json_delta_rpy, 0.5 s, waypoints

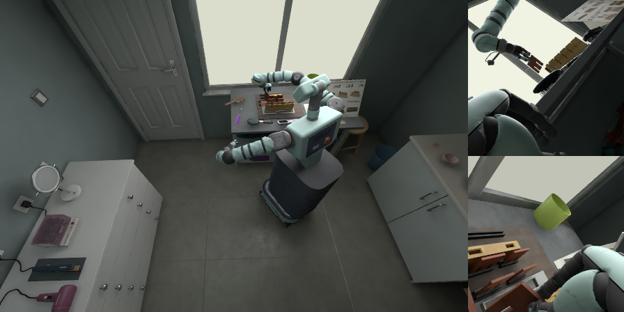R 609 -116 952, -1 -8 -100, -14 -99 8, 0, tips 12 32 104, 14 44 106, 6 37 53. L 463 296 706, 35 -60 -71, -24 68 -69, 18, tips 13 -24 105, 18 -55 105, 3 -55 106. Base. Camera -398 812 1996, 49 -28 -82, -54 -84 -4

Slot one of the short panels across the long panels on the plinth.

{"right": {"position": {"x": -33.9, "y": 13.0, "z": -6.8}, "rotation": {"roll": -0.2, "pitch": 0.1, "yaw": -23.1}, "thumb": {"thumb_x": 1.3, "thumb_y": 9.1, "thumb_z": -2.9}, "index": {"index_x": 1.3, "index_y": -8.3, "index_z": -3.2}, "middle": {"middle_x": 0.0, "middle_y": 0.0, "middle_z": -0.1}}, "left": {"position": {"x": 0.0, "y": -0.1, "z": 0.0}, "thumb": {"thumb_x": -0.1, "thumb_y": -0.2, "thumb_z": 0.0}, "index": {"index_x": 0.1, "index_y": -0.6, "index_z": -0.2}, "middle": {"middle_x": 0.0, "middle_y": 0.1, "middle_z": 0.0}}, "base": {"forward": 0.0, "left": -0.2, "turn_left": 0.0}}
